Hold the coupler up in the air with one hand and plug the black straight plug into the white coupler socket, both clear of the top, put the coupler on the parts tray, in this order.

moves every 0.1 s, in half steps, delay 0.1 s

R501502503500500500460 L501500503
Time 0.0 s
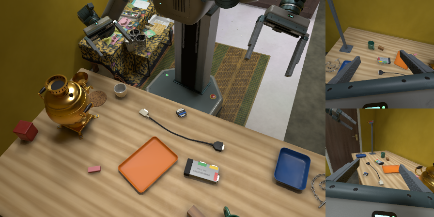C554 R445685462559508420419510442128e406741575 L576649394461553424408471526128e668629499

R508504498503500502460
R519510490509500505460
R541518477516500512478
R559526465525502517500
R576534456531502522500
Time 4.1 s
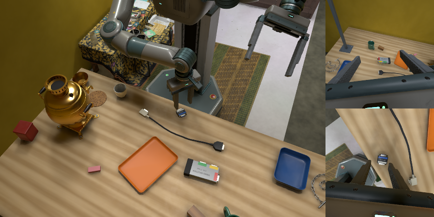C554 R514734421500600500410500456056e445673471 L576649394461553424408471526128e668629499

R497562482
R499558490
R499546497
R500532500
R499520502
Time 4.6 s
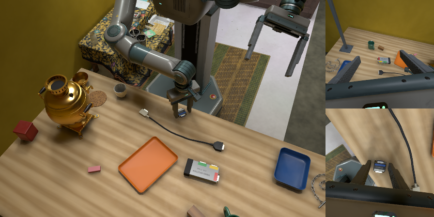C554 R513745418500600501410500457056e448678472 L576649393461553424408471526128e668629499

hold
hold
R499500502500500500460
R499500502500500500460
R499500502500500500460
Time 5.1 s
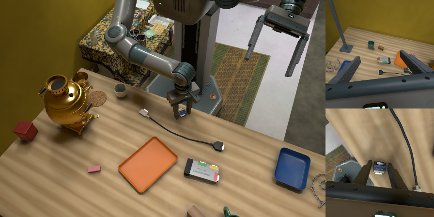C554 R513747418500600500410500457039e448679472 L576649393461553424408471526128e668629499

R499500502500500500490
R500500504500500500490
R500500504500500500490
hold
hold
R499500502
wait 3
R499482502 L501500503500500500460
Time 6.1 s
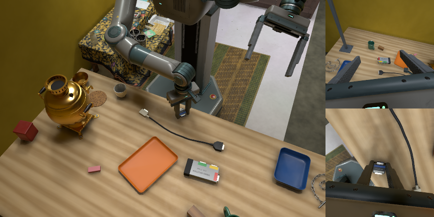C554 R513747418500600501410500457039e448679472 L576649393461553424408471526128e668629499

R499464502500504500500 L501500503500500500460
R496448500500514500500 L501500503500500500460
R493440501500528500500 L499502502500500500468
R488434498500538500500 L497506489500494500500
R481428496500546500500 L493514473503488499500
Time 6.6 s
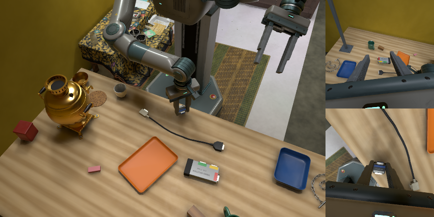C554 R512737417500600500405500468039e447674471 L576649393462553424408471526066e668629498

R475428491500548500500 L485524450507478499500
R470428488499550502500e482444495 L477534432511470497500
R465432485500550500500e480442495 L470546416514462496500
R459436483499550502500 L465554411514458496500
R454442483500548500500 L461560415513456498500
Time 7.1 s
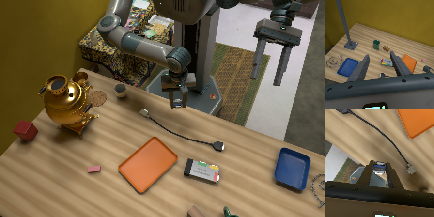C554 R506723414500600500400500501039e443664470 L572656379478559423404471505066e662629471

R454448483500546500500e477448501 L460562424513456498500
R454452480500544500500e479442500 L458566437513456498500
R450458478500544500500e481450501 L456572447514458496500e364656310
R447460476500546500500 L452578459514456496500e350650331
R440462475500548500500 L445586471514456496500e342628357
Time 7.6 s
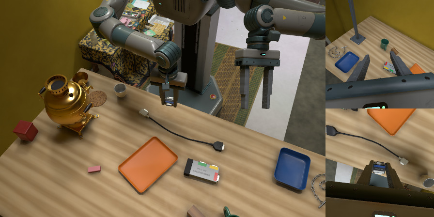C554 R498715410500600500404500529039e439656470 L565668366498566425406473478066e647648440

R440464475500546500500 L442588485514456496500e349594382
R442468476499542502500 L446584497514458496500e372552409
R447474479499538502500 L453576506512464495500e401508432
R449478480499536502500 L459572511510466494500e419472445
R449480480499538502500 L462574518512466495500e427454451
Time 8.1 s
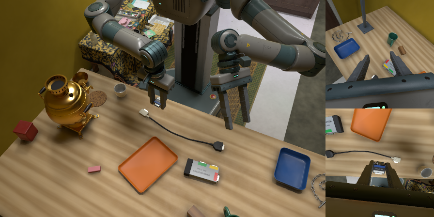C554 R486708404500600500418499558039e435651471 L554686363521573436417479449066e621662417

R446482478500538500500 L464578523511466497500e426450456
R440482475498542499500 L464584530513462498500e419452456
R433482471498544499500 L467594538514458496500e416462457
R427484470497548501500 L467602546515456497500e406470458
R424484468499550502500 L471606550518454497500e409474462
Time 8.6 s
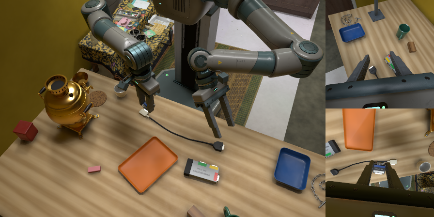C554 R474704398500600500438500579039e433648472 L546704369538578450433486427066e606654408

R424486468499552502500 L480608551518452497500e415482468
R424486468499550502500 L488610549517452498500e419488472
R429490471499548502500 L500604541515456497500
R435492472499542502500 L505596531513460498500
R447494479499534502500e529492494 L510576522510468499500e456488489
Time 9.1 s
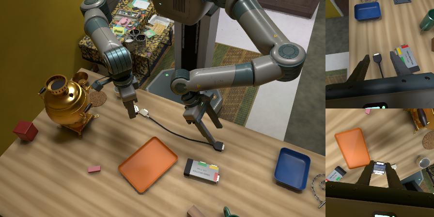C554 R461702391500600501465499594039e433646472 L544723376551581471457495410066e594652404

R460496486499526502500e526492494 L513558514510476499500e463474493
R473498494 L509534508
R486500501498510499500 L506518506503492499500
R496500502498504499500
R500500504
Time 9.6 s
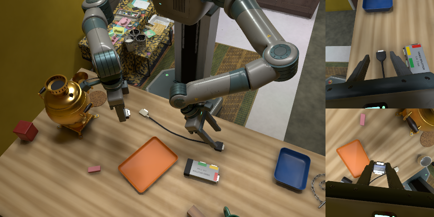C554 R455701388499600500480500598039e435644471 L546732378555582482469500405066e589650403

R500500504500500500500
hold
hold
hold
hold
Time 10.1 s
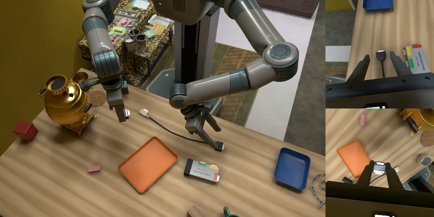C554 R454701388499600500480500598039e436644471 L546732378555582482469500405066e589650403

hold
R501500507
R500500509 L500500504
hold
hold
R501500507
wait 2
L504514500499500502490
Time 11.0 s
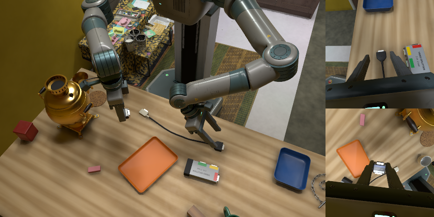C554 R455701388499600500480500598039e435644471 L546732378555582482469500405066e589650403

L508528498499502502500
L515544495
L517552494
L519552495502502501500
L516546496
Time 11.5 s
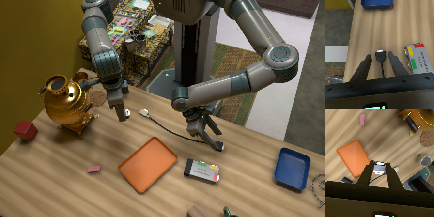C554 R455701388499600500480500598039e435644472 L548739377555582482469500405056e590653403

L513536498
L508524498
L504514500
hold
hold
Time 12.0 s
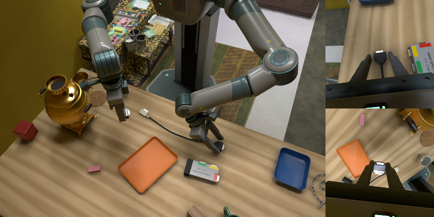C554 R455701388499600500480500598039e435644471 L550745376554582482468500405056e591656403

L501500503498500499460
L501500503498500499460
L499500502500500500460
hold
hold
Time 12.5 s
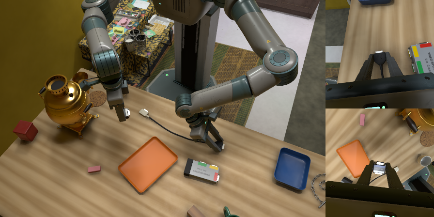C554 R454701388499600500480500598039e435644472 L550745376554582482468500405039e591656403

hold
L500482500
L501464494497504501500
L499444486497516501500
Re517500494 L498434476500528500500e512462502
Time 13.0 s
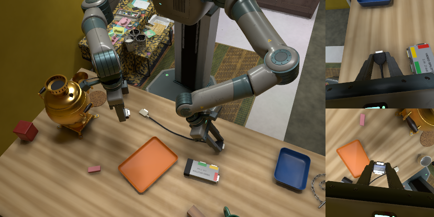C554 R454701388499600500480499598039e435644472 L550741375553582480466500406039e593654404

L494424467500538500500e516458504
L490418457500544500500e519456506
L486414453498548499500e523456508
L483412449498550499500e526458510
L479412449498552499500e522462510
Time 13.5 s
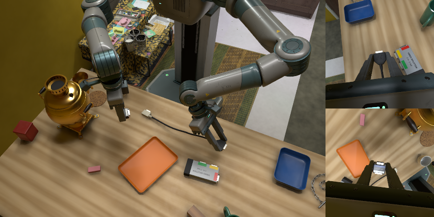C554 R455701388499600500480499598039e435644472 L549727368546582467443500418039e597647405

L472412447500552500500e524462511
L467414449500552500500e517464510
L462416449499552502500e517468510
L459416451497552501500e511468509
L454418451497552501500
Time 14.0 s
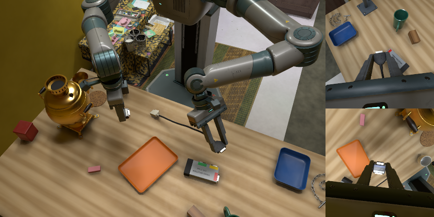C554 R455701388499600500480500598039e435644472 L542708356530582452416500446039e604638408

L450420455498552499500
L444420457500552500500
L437422462499552502500
L433426464499552502500
L427430470497552501500
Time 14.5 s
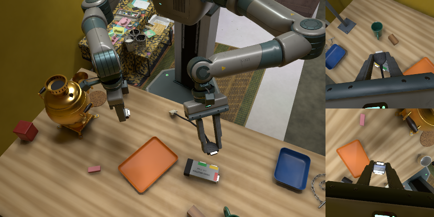C554 R455701388499600500480500598039e435644472 L532694347514583445403500475039e605634410

L422432476497552501500
L417438485499552502500
L413442492499552502500e467474493
L408452500500552500500
L405460510499552502500
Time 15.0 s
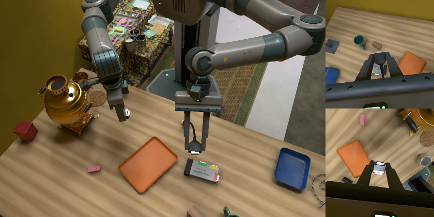C554 R455701388499600500480500598039e435644472 L515681343491582444401499514039e602628409

L402470522499552502500
L404480535499552502500
L407492546499552502500
L410502557500552500500
L417512565500552500500e475506491
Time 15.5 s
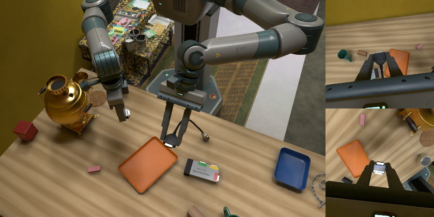C554 R454701388499600500480500598039e435644472 L496677348472582450412499548039e597628408

L423520574500552500500e482508492
L432528579500552500500
L438534584500552500500
L446538587502552501500
L451542590502552501500
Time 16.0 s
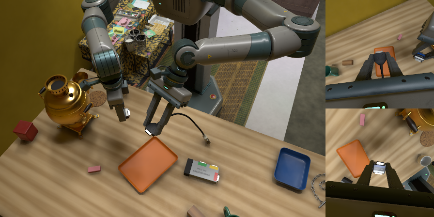C554 R455701388499600500480500598039e435644472 L483682361458582461432500573039e596629407

L457546591502552501500
L462546591499552502500
L468550592500552500500e492524493
L471550592500550500500e492524493
L474550586500544500500e482522492
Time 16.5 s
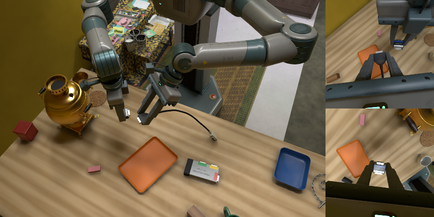C554 R455701388499600500480500598039e435644472 L475692380446582480464500593039e596635406

L474546577502534501500e480524491
L474538561502522501500e475516491
L474528545
L480518528
hold
